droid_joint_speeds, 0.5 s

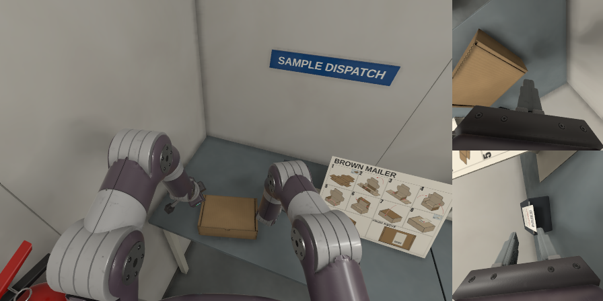R joints -11 62 27 85 42 -66 -98, 599 -226 121, 82 -47 -34, -33 10 -94, 40. L joints -7 26 37 101 0 -15 -53, 514 134 164, 52 -6 -85, 74 53 41, 0. Torso joints 777. Base. Camera 25 3 877, 72 3 -70, 4 -100 0

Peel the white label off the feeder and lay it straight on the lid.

[0.04, 0.10, -0.03, -0.12, 0.02, -0.04, -0.03, 0.57, -0.01, 0.01, -0.03, -0.03, 0.00, 0.09, -0.08, 1.00, 0.000, 0.000, 0.000, 0.000]
